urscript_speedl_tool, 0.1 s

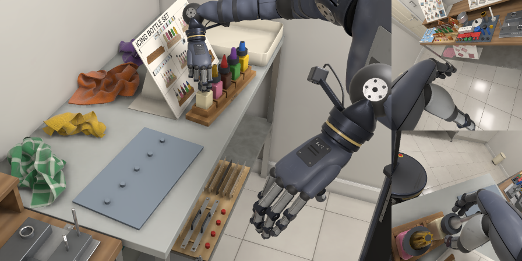R 25 866 1359, 0 100 0, 17 0 -98, 47, tips 15 15 124, 24 77 125, 6 78 125, -10 40 66, -21 39 59. L 144 561 523, 0 100 0, 90 0 44, 96, tips 15 12 123, 21 -106 124, 4 -106 125, -13 -107 122, -28 -104 102. Camera 997, 0 62 79, 100 0 0

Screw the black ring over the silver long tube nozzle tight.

speedl(in_tool([-0.004, 0.001, 0.005, 0.00, 0.00, 0.00]), a=5) # right
rq_move(144) # right
set_thumb([-0.001, 0.042, 0.000]) # right
set_index([0.000, -0.051, 0.000]) # right
set_middle([0.000, -0.047, 0.000]) # right
set_ring([0.000, 0.000, 0.000]) # right
set_little([0.000, 0.000, 0.000]) # right
speedl(in_tool([0.000, 0.000, 0.000, 0.00, 0.00, 0.00]), a=5) # left
rq_move(0) # left
set_thumb([0.000, 0.000, 0.000]) # left
set_index([0.000, 0.000, 0.000]) # left
set_middle([0.000, 0.000, 0.000]) # left
set_ring([0.000, 0.000, 0.000]) # left
set_little([0.000, 0.000, 0.000]) # left
